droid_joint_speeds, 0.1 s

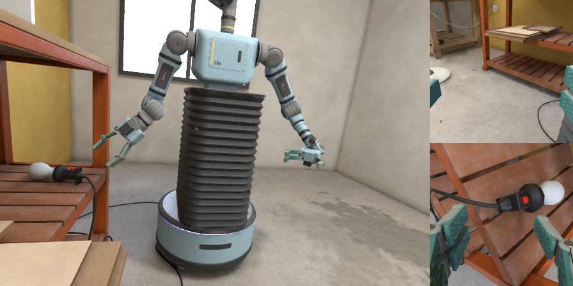R joints -18 18 114 -26 -91 27, 252 -438 112, 14 -68 -72, -42 -70 58, 72. L joints -19 37 55 -32 78 -134, 271 309 127, 66 -75 -7, -75 -66 1, 120. Torso joints 126. Camera 1078 -237 345, -96 21 -20, 20 98 10

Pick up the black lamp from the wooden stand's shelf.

[0.30, 0.27, -0.24, 0.44, -0.34, 1.36, 0.43, 0.00, 0.00, 0.00, 0.00, 0.00, 0.00, 0.00, 0.000]
